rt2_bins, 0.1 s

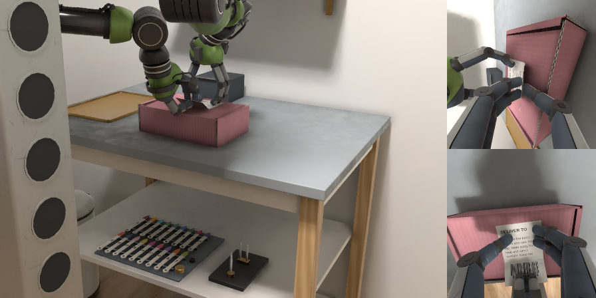R 509 -25 845, 4 0 -100, -4 -100 0, 31, tips 0 -23 144, 12 25 145, -12 26 145. L 428 -24 855, 83 -3 -56, -56 3 -83, 0, tips 0 8 144, 12 -6 146, -12 -5 147. Base. Camera -609 -677 1170, 83 45 -34, 48 -88 2

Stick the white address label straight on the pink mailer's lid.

0 128 128 128 128 128 128 203 128 128 128 128 128 128 128 128 128 128 128 129 128 128 128 255 128 129 128 128 126 128 128 126 128 128 128 128
